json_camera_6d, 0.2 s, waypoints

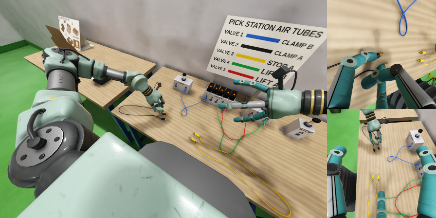R 247 -22 385, -63 -4 78, 77 -15 62, 142, tips 0 -82 147, 71 41 147, -71 41 147. L -2 -9 695, 53 55 64, 85 -32 -42, 29, tips 0 -28 103, 17 -10 146, -17 -9 146. Base. Head 33 52. Camera 607, 0 -61 -79
{"right": {"position": [0.247, -0.022, 0.385], "rotation": [-0.087, -0.988, -0.127, 0.774, -0.147, 0.616], "gripper": 0.142, "thumb": [0.000, -0.082, 0.147], "index": [0.071, 0.041, 0.147], "middle": [-0.071, 0.041, 0.147]}, "left": {"position": [-0.002, -0.009, 0.695], "rotation": [0.025, -0.769, 0.639, 0.846, -0.325, -0.424], "gripper": 0.029, "thumb": [0.000, -0.028, 0.103], "index": [0.017, -0.010, 0.146], "middle": [-0.017, -0.009, 0.146]}, "base": [0.000, 0.000, 0.000], "head": [0.569, 0.905]}

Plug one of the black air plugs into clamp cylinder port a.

{"right": {"position": [0.247, -0.023, 0.384], "rotation": [-0.087, -0.988, -0.127, 0.773, -0.148, 0.617], "gripper": 0.142, "thumb": [0.000, -0.082, 0.147], "index": [0.071, 0.041, 0.147], "middle": [-0.071, 0.041, 0.147]}, "left": {"position": [-0.018, 0.005, 0.708], "rotation": [0.147, -0.777, 0.612, 0.828, -0.242, -0.506], "gripper": 0.028, "thumb": [0.000, -0.028, 0.103], "index": [0.017, -0.010, 0.146], "middle": [-0.017, -0.009, 0.146]}, "base": [0.000, 0.000, 0.000], "head": [0.569, 0.905]}
